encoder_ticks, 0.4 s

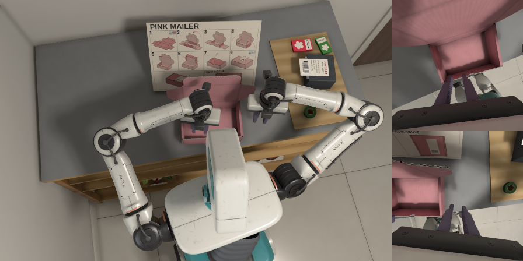R joints 144 64 -113 127 -56 98 -94, 305 -262 122, 0 0 -100, -43 -90 0, 26. L joints 111 7 -80 96 -68 100 -113, 342 -37 121, 0 0 -100, -43 -90 0, 30. Torso joints 203. Base. Camera -56 124 1373, 30 -11 -95, -34 -94 0
3692,2775,760,3492,1411,3163,977,26,3311,2124,1139,3137,1278,3183,767,30,203,0,0,2048

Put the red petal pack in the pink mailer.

3692,2775,760,3492,1411,3164,977,26,3311,2122,1139,3137,1277,3183,768,30,203,0,0,1930
